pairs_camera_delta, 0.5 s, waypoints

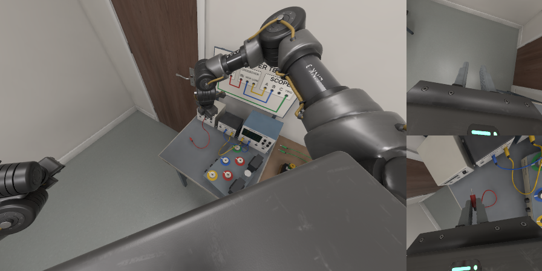R 21 -109 738, 4 31 95, 65 71 -26, 10. L -539 139 478, -52 20 83, 52 -69 49, 26. Base. Camera 1620, 0 -57 -82

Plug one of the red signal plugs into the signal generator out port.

R: position x=+26 y=+17 z=+105 rotation rx=+10.2 ry=-6.7 rz=-9.7 grip=-10 | L: position x=+1 y=+0 z=+0 | base forward=+0 left=+0 turn_left=+0.0
